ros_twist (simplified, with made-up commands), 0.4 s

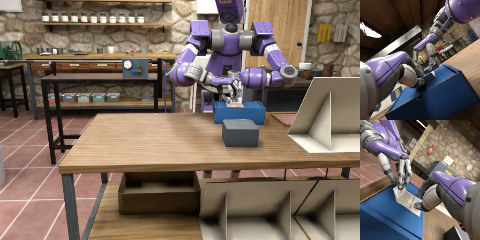R 558 -85 114, 0 47 -88, 0 88 47, 18, tips 15 27 125, 21 61 125, 4 61 125, -13 61 122. L 490 -60 105, 70 -10 -71, -70 10 -71, 0, tips 15 -39 124, 24 -49 125, 6 -50 126, -10 -42 56. Base. Camera 1885 -407 416, -96 6 -29, 6 100 1

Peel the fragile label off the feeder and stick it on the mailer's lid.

right_twist: {linear: {x: 0.022, y: 0.057, z: -0.026}, angular: {x: -0.09, y: 0.01, z: 0.01}}
right_gripper: {position: 0.013}
right_thumb: {thumb_x: 0.000, thumb_y: 0.000, thumb_z: 0.000}
right_index: {index_x: 0.000, index_y: 0.000, index_z: 0.000}
right_middle: {middle_x: 0.000, middle_y: 0.000, middle_z: 0.000}
right_ring: {ring_x: 0.000, ring_y: 0.000, ring_z: 0.000}
left_twist: {linear: {x: 0.000, y: 0.000, z: 0.000}, angular: {x: 0.00, y: 0.00, z: 0.00}}
left_gripper: {position: 0.001}
left_thumb: {thumb_x: 0.000, thumb_y: 0.000, thumb_z: 0.000}
left_index: {index_x: 0.000, index_y: 0.000, index_z: 0.000}
left_middle: {middle_x: 0.000, middle_y: 0.000, middle_z: 0.000}
left_ring: {ring_x: 0.000, ring_y: 0.000, ring_z: 0.000}
cmd_vel: {linear: {x: 0.000, y: 0.000}, angular: {z: 0.000}}
